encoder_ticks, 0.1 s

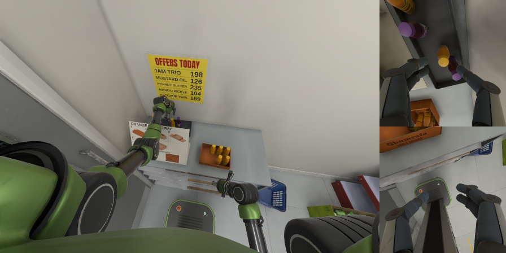R joints -12 -40 137 27 -74 110, 264 -158 161, 15 -15 -98, -25 -96 11, 53, tips 0 -36 145, 12 34 147, -12 34 147. L joints 7 35 57 21 -56 147, 732 265 153, 0 0 -100, 94 -34 0, 54, tips 0 36 145, 12 -35 147, -12 -35 147. Torso joints 812. Base. Camera 105 12 948, 57 9 -82, 16 -99 0
1907,1596,3607,2351,1201,3303,53,0,-36,145,12,34,147,-12,34,147,2125,2442,2691,2283,1413,3723,54,0,36,145,12,-35,147,-12,-35,147,812,0,0,2048

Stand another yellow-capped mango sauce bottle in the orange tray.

1907,1596,3607,2351,1201,3303,54,0,-36,145,12,34,147,-12,34,147,2125,2446,2675,2286,1425,3718,49,0,32,145,12,-31,147,-12,-30,147,812,0,0,2048
